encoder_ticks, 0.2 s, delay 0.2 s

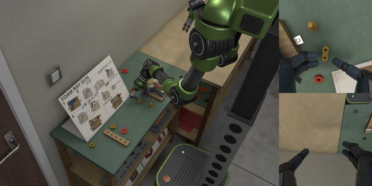R joints 27 -4 128 -32 -86 -127, 421 -459 298, 23 -11 -97, -7 99 -13, 86, tips 0 -52 145, 12 52 147, -12 51 146. L joints -33 8 72 -40 -88 -77, 459 57 32, -1 1 -100, 42 91 0, 30, tips 0 24 130, 12 -23 131, -12 -23 131. Torso joints 828. Base. Camera -116 1025 1281, 35 -59 -73, -84 -54 3
2357,2004,3507,1679,1066,607,86,0,-52,145,12,52,147,-12,51,146,1671,2135,2869,1597,1049,1169,30,0,24,130,12,-23,131,-12,-23,131,828,0,0,2048

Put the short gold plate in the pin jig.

2356,2004,3507,1679,1066,608,87,0,-52,145,12,51,147,-12,51,146,1669,2146,2808,1597,1087,1209,30,0,24,130,12,-24,130,-12,-23,131,828,0,0,2048
